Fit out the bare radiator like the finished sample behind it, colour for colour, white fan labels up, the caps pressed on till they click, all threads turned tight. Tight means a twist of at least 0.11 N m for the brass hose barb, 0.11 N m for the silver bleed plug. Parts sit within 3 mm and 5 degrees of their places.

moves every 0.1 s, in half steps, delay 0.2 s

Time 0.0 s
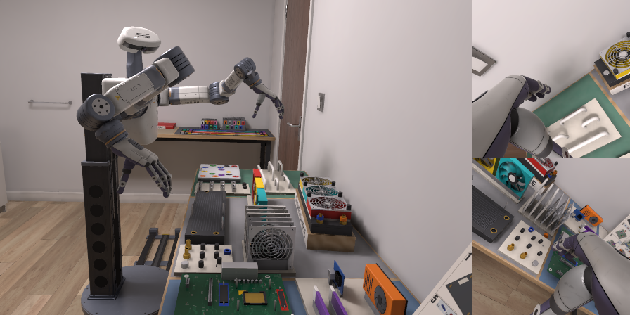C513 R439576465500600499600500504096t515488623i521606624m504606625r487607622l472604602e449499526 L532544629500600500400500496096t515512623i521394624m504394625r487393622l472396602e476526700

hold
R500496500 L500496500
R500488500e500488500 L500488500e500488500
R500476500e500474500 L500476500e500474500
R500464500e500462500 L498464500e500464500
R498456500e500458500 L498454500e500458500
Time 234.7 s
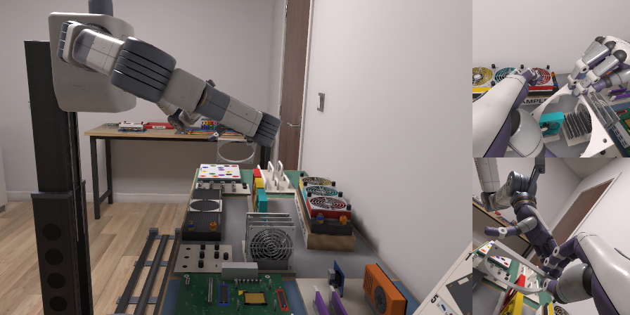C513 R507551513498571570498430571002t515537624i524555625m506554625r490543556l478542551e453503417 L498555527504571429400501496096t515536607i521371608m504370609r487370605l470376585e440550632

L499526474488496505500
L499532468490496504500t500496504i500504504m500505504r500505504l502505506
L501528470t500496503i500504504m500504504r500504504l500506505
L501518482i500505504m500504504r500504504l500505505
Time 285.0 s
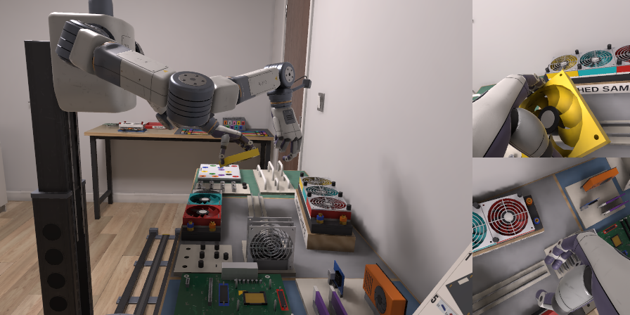C513 R532559507485587548545549425040t515519624i524575625m507574626r490540566l479539559e470517443 L497580571527594477408519466096t515518620i521387619m504388622r487388619l472393601e422547649

R495530440472526497500 L427542533523526521500
R495532438472526497500 L429546533523524521500
R493532438472524499500e498498496 L433548529521522519500
R493532440472524499500 L451554522517516515500
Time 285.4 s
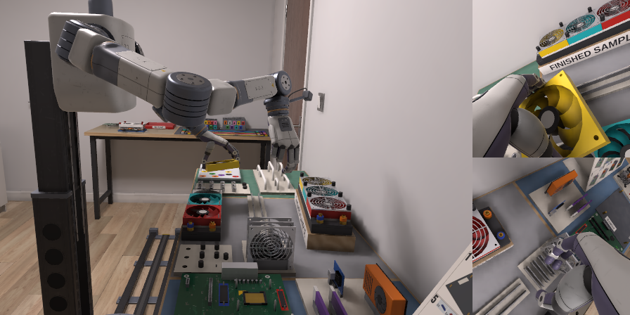C513 R532566493494595530530530409040t515519624i524575625m507574626r490540566l479539559e469517442 L481589578510599491401509487096t515518620i521387619m504388622r487388619l472393601e416541657

R495532440472526499500 L473554513508510510500
R494548442472526499500 L488536505504504504500
R496560448474522499500 L498512502t497489503i500509504r501508503
R497568466484514499500 L500500500500500500500
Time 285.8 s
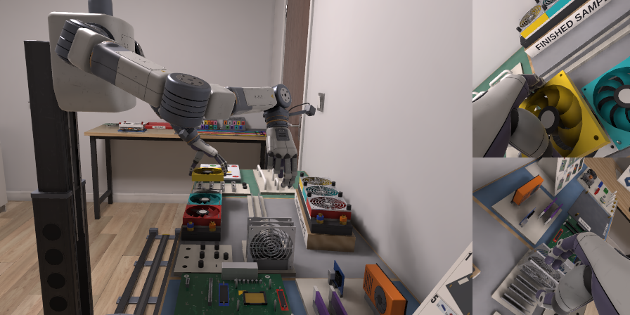C513 R530573479499599510512510401040t515519624i524575625m507574626r490540566l479539559e469519442 L471600583500600500400500498096t515518620i521387619m504388622r487388619l472393601e413540658

R499562488
R498540498498500500500
hold
R500502500 Lr500509503
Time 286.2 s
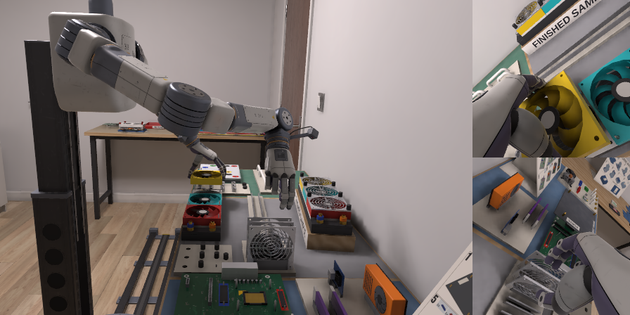C513 R530587473500600501503501400040t515519624i524575625m507574626r490540566l479539559e468524445 L471601583500600500400500498096t515519619i521387619m504388623r488389620l472393601e413540659

hold
hold
hold
R500498502 L502498500
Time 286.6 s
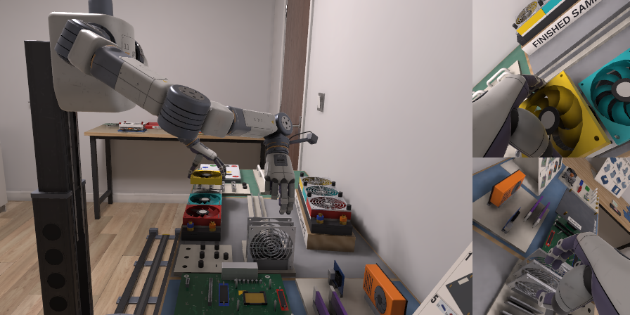C513 R530587473500600500504500400040t515519624i524575625m507574626r490540566l479539559e468524445 L471601583500600500400500498096t515519619i521387620m504389623r487389620l472393601e413540659

hold
hold
hold
Rt500511500i500488500m500488500 L498512500502502500500
L498524500504504498500
